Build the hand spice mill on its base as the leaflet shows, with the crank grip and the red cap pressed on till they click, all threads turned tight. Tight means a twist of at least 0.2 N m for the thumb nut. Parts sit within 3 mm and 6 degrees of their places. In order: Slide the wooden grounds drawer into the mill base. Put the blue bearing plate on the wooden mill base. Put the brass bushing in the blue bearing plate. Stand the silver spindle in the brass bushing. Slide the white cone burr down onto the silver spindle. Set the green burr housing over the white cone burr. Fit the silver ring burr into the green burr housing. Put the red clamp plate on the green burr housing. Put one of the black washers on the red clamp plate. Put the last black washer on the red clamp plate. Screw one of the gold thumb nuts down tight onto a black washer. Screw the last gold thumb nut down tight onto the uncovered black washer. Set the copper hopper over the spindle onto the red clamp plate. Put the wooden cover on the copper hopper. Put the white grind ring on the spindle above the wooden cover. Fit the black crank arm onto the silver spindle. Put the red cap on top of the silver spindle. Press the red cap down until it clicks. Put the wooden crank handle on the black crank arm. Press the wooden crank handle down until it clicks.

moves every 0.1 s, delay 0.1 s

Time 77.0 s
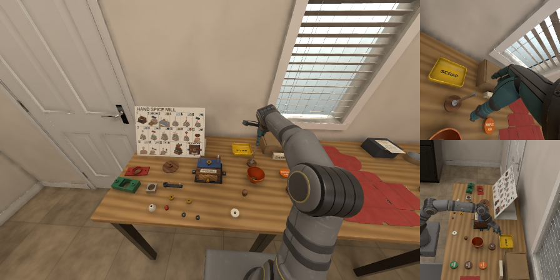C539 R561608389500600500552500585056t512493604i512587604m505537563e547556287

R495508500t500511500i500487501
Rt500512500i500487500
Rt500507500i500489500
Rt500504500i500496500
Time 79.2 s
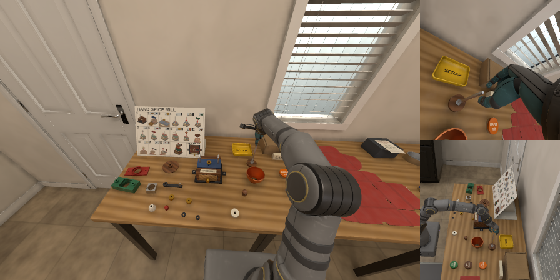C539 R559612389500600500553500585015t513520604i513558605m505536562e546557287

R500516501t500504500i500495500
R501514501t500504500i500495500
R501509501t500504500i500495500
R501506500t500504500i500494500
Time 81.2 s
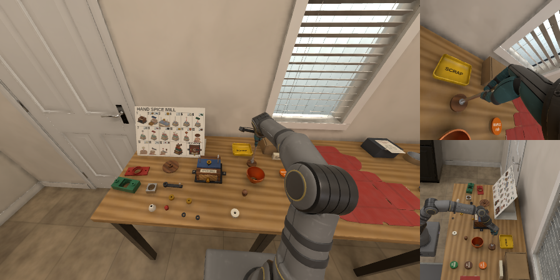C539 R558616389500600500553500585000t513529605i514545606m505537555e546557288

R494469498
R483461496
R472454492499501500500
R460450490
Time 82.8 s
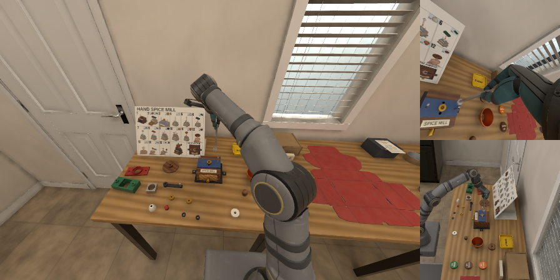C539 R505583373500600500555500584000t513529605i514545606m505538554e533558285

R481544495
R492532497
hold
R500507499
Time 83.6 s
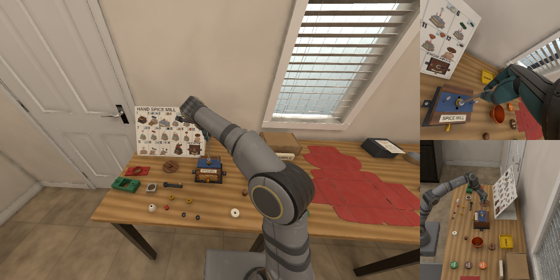C539 R498596371500600500555500584000t513529605i514545606m505538554e531558284

hold
hold
hold
hold
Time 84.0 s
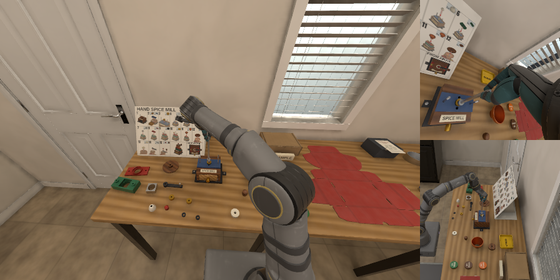C539 R498596371500600500555500584000t513529605i514545606m505538554e531558284

hold
hold
hold
R502500501500501500500
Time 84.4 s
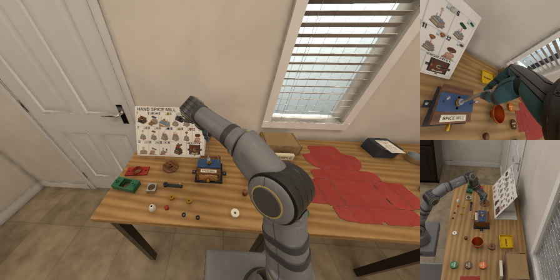C539 R498596371500600500555500584000t513529605i514545606m505538554e531558284

R503502502500503500500
R504503503500504500500
R504504503500504500500
R503504502
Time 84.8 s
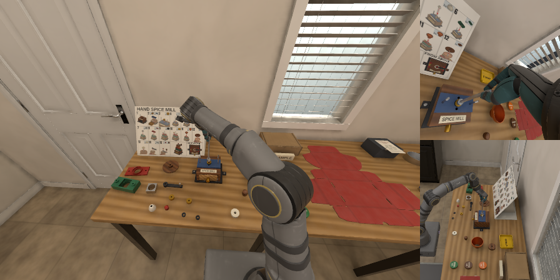C539 R498597372500600500557500582000t513529605i514545606m505538554e531558284

R502504501
R502504500
R501505500
R501505500e504500502
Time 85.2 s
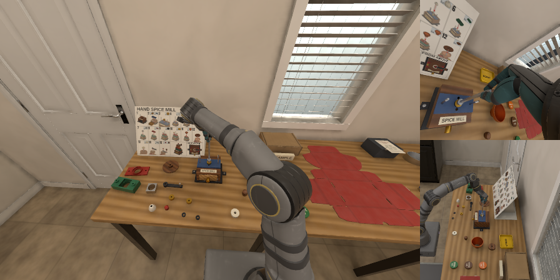C539 R499598372500600500558500581000t513529605i514545606m505538554e531558285

R501506500
R501506500
R500506500
R500505500
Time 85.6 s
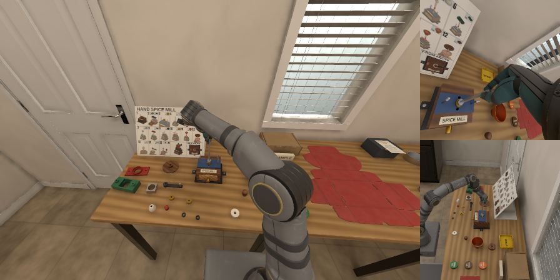C539 R499600372500600500558500581000t513529605i514545606m505538554e532558285

hold
hold
R501501500
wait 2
Rt501504499i501496499
Rt500499500i500499500
Ri500501500
Rt500498500i500501500
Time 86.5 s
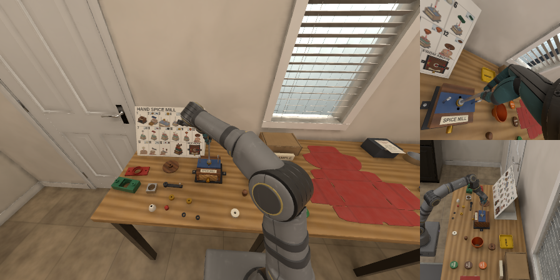C539 R499601372500600500558500581001t513528605i514546606m505538554e532558285

Rt500498500i500502500
Rt500497500i499503500
Rt500494500i499509499m500500502
Rt500496500m500498504
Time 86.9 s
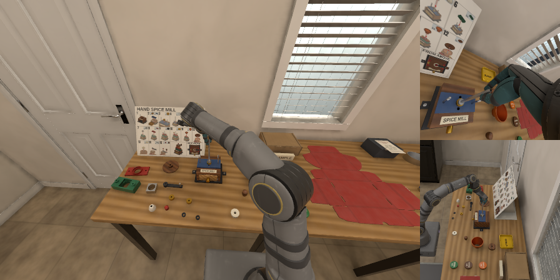C539 R499601372500600500558500581005t513525605i513548606m505538554e532558285

Rt500499500m500498504
Rm500500502
R502495499m500500502
R503486498501500501500m500500502
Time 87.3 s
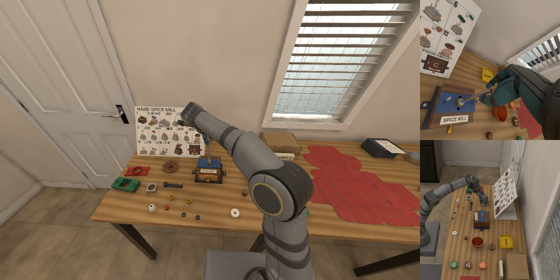C539 R499601372500600500558500581011t513523605i513556605m505536558e532558285

R509479492502500504500m500500502
R517477481505499508500m500500502
R524480473507499510500m500500502
R525485471508499511500m500500502
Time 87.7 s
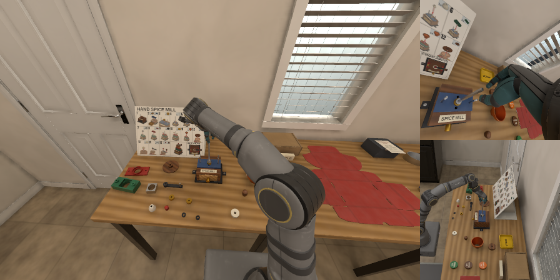C539 R501596369496600503558500582010t513523605i513556605m505536560e533556281

R520491477506499508500
R513495486m500501501
R507498494501500503500
hold
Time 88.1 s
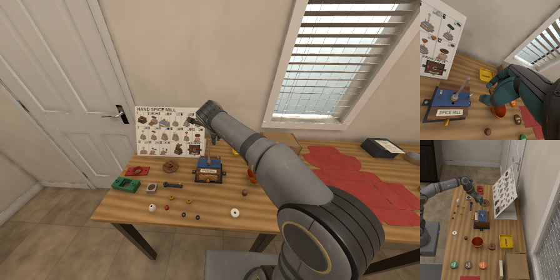C539 R504591365488599509558500581011t513523605i513556605m505536562e533550269

hold
R501500500500500500500
hold
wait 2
R501502501
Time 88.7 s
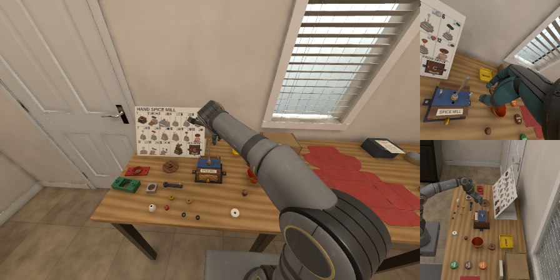C539 R507593362487599509557500582011t513523605i513556605m505537562e537551265

R501509501e500509501
R501518501e500518500
R501527501e500526500
R501532500e500529500
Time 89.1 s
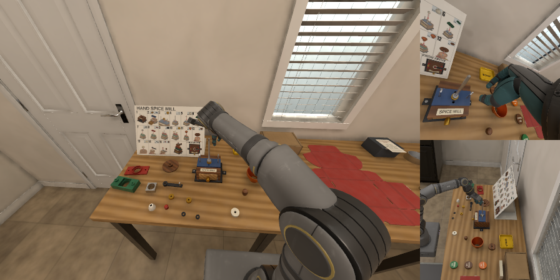C538 R507592361487599509559500581011t513523605i513556605m505537562e535549264

R501533500e500530500
R501530500e500530500
R501521500e500527500
hold
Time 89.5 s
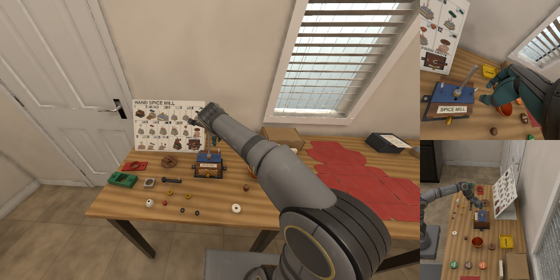C539 R508593366487599509558500582011t513523605i513556605m505537562e538549268

hold
hold
hold
R499501500t500499500
R490505495501500501500t500493500i500506500
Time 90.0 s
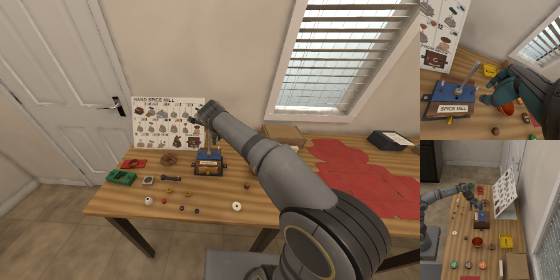C539 R507593362487599509558500582011t513523605i513556605m505537562e536552265

R479510488501500502500t500488500i500511500
R465517478502500504500t500484500i500516500
R455521471503500505500
R447525467504499505500
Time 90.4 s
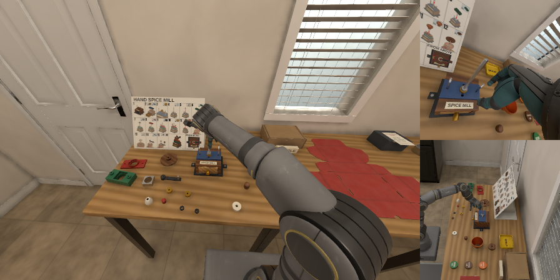C539 R502596359486598510558500582026t513513605i513567605m505537562e536552264

R443526464504499506500
R441528464504499506500
R441528463504499506500t500499500
R441529463504500506500
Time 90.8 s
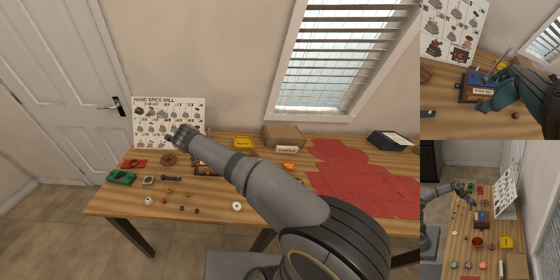C539 R485603349480597514557500582037t512506605i513573605m505537562e534551262

R441529463504500506500
R441530463503499507500
R442531464503499507500
R442532464503499507500
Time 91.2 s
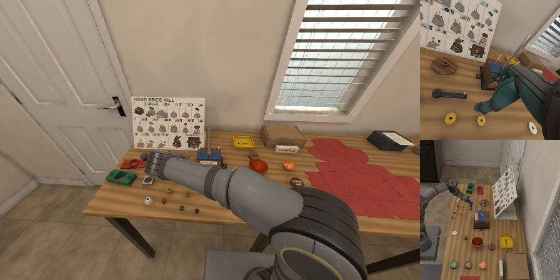C539 R467612339475595519557499582038t512505605i513573605m505537562e531552266

R444533465504499506500
R446535466504499506500
R452536470504500506500
R463534476503500505500
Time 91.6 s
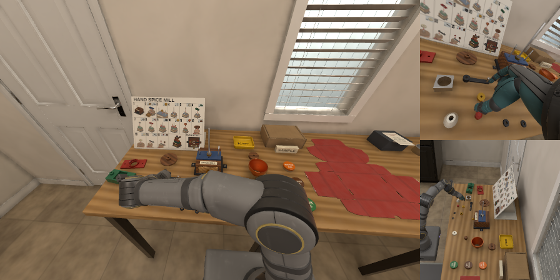C539 R449622328469592522556500583038t512505605i513573605m505537562e523556274

R474529483502500504500
R486520490
hold
hold
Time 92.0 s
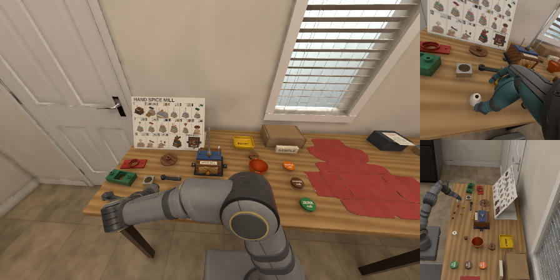C539 R439631322465590525556500583038t512505605i513573605m505537562e515561279

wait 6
R501499501
hold
hold
R498505503t500503500i500494500
R496511504500499501500
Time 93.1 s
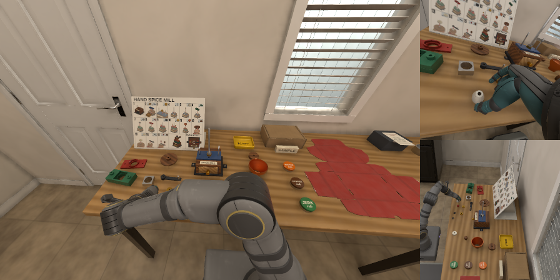C539 R438633321464590525556500583038t512505605i513573605m505537562e514561279

R494517505t500503500i500495500
R495519504t500503500i500495500
R497517503t500503500i500495500
R499514502t500503500i500495500
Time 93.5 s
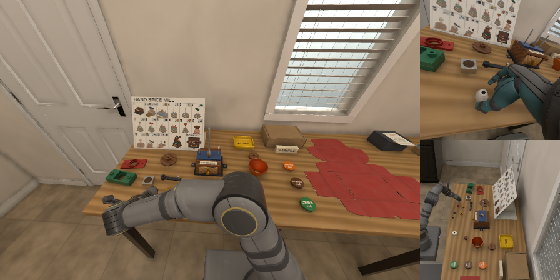C539 R436636323463590524556500583031t512508605i513567605m505537562e512563281

R500509502t500504500i500495500
R500506501t500504500i500495500
Rt500504500i500496500
Rt500505500i500496500
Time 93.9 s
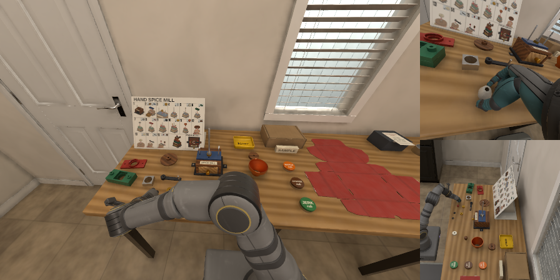C539 R436640323463590524556500583024t513512605i513560605m505537562e511564282

Rt500505500i500496500
Rt500505500i500495500
Rt500506500i500495500
Rt500503499i500498499
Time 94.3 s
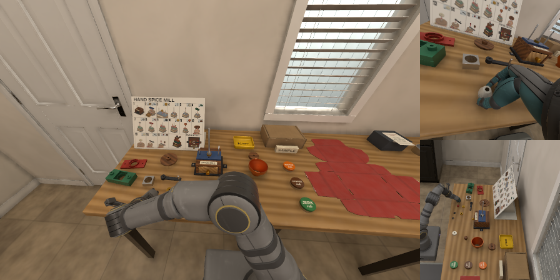C539 R436641323463590524556500583018t513516605i513556606m505537562e510565282

Rt500507498i501495498m500500499
Rt500511497i501491497m500500497
Rt500508499i501494499
Rt499504500i500496500m500500497
R502498501m500500497
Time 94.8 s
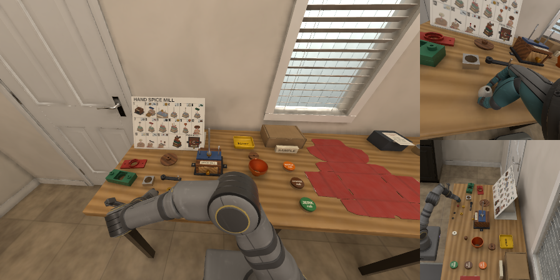C539 R436641323463590524556500583016t513518604i513555605m506537560e510565282

R502492501
R504483503500499500500t500505499
R511470508500497500500
R519459514500496500500
